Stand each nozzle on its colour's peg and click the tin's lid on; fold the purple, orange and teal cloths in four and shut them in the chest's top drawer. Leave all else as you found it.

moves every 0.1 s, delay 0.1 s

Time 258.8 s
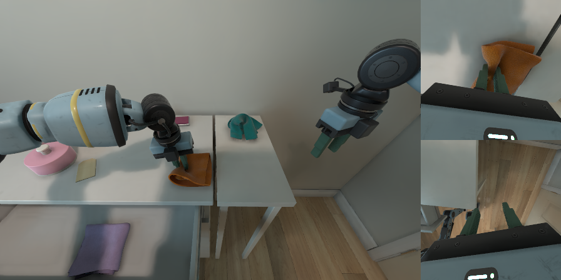C542 R576577324500600500594500535050e628524267 L478603331516599502599484506014e404539292 E500542

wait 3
L500502500
L498496500
L495489500
L492480500499501500500
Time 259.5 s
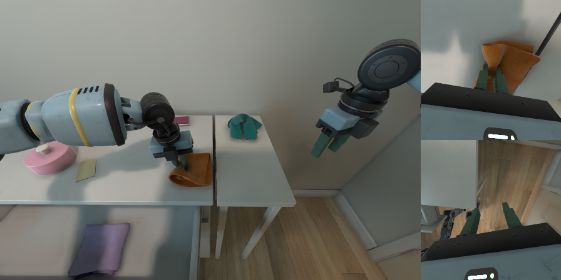C542 R576577324500600500594500535050e628524267 L477601331516599501599484506014e403538291 E500542

L491472500
L493469500
L495469500
L496469500
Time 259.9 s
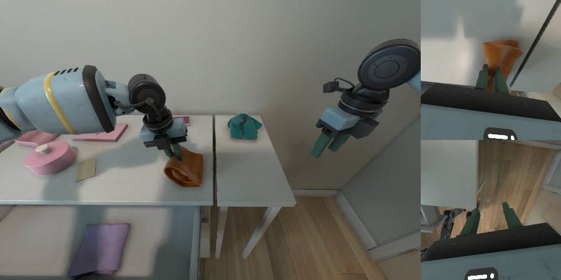C542 R576577324500600500594500535050e628524267 L474589331516599501599484505014e400533289 E500542

L495470500e499482496
L495472497e498485496
L496476493e496488495
L497483486500500501500
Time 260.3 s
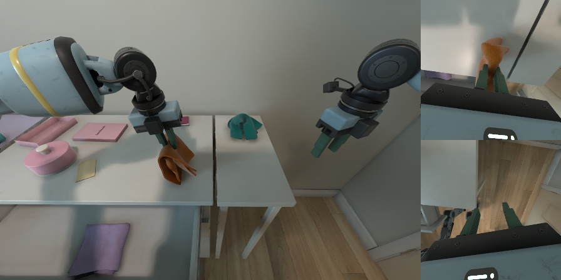C542 R576577324500600500594500535050e628524267 L472577329516599501599484505014e399526287 E500542

L497489479
L498494474500501501500
L498498471500501501500
L498500470500501501500
